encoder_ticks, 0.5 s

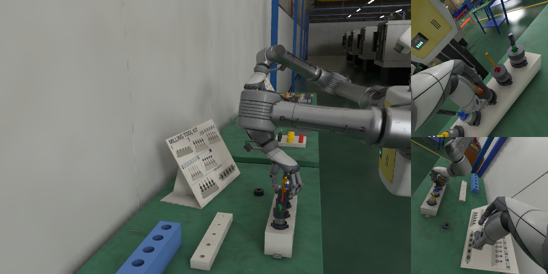R joints 56 82 -24 101 117 -85 -29, 587 -388 355, 0 0 -100, 40 92 0, 8, tips 17 34 123, 18 68 124, 7 47 80, -11 43 71. L joints 95 27 -88 107 130 -84 -109, 427 -15 128, 0 -1 -100, 95 -32 0, 34, tips 14 -25 134, 26 -76 135, 7 -75 135, -11 -44 62. Torso joints 762. Base. Camera 341 1155 627, 29 -92 -25, -96 -29 -2
2683,2978,1771,3195,3376,1086,1721,8,17,34,123,18,68,124,7,47,80,-11,43,71,3131,2359,1052,3261,3524,1091,808,34,14,-25,134,26,-76,135,7,-75,135,-11,-44,62,762,0,0,2048

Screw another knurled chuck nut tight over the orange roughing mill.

2687,2975,1769,3193,3374,1084,1723,8,17,33,123,18,68,124,7,47,80,-11,43,71,3154,2294,1045,3284,3441,956,582,36,14,-24,134,26,-76,135,7,-76,135,-11,-45,63,761,0,0,2048
